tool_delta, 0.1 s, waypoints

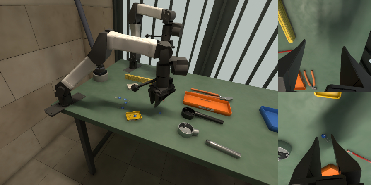R 92 403 515, 10 99 5, -53 1 85, 27. L 146 312 954, 0 100 0, 60 0 80, 75. Camera 1272, 3 55 83, 100 -6 0

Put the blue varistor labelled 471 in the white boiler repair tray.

R477491513499495483499 L500500500500500499500
